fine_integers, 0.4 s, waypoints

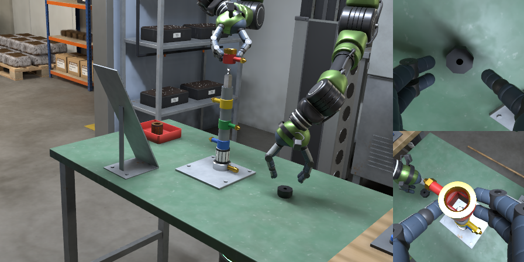R 526 32 360, 52 46 -72, 67 -74 1, 31, tips 0 -24 144, 12 24 146, -12 24 146. L 529 268 65, 0 0 -100, 59 -81 0, 55, tips 0 36 145, 12 -35 146, -12 -36 146. Base. Camera 1544 848 563, -70 -64 -32, -69 73 5
52575,3205,36016,-25129,-9645,-10197,3123,0,-2415,14440,1152,2445,14619,-1151,2390,14617,52851,26778,6531,29849,9738,68,5504,0,3650,14510,1152,-3545,14642,-1152,-3584,14618,0,0,0

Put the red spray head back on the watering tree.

52530,3194,35021,-25328,-9510,-10232,1672,0,-1271,14070,1151,1514,14326,-1151,1373,14354,52958,26796,5223,29865,9709,83,5554,0,3602,14511,1152,-3580,14646,-1152,-3620,14622,21,2,2
